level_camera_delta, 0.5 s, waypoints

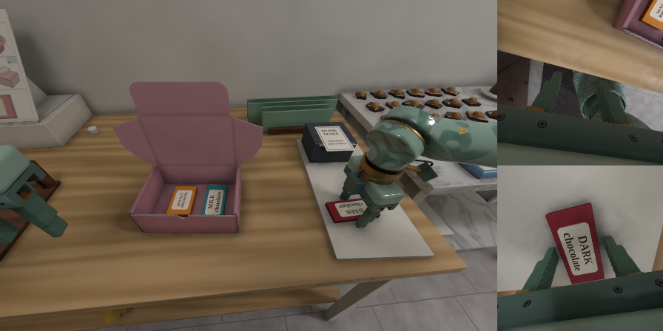R 243 397 265, 0 100 0, 13 0 -99, 66. L -290 242 130, -1 100 1, 99 0 14, 50. Base. Head -8 44. Camera 1220, 0 69 72, 100 1 0

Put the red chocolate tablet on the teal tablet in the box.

R500499500500500499483 L500500500 B500500500
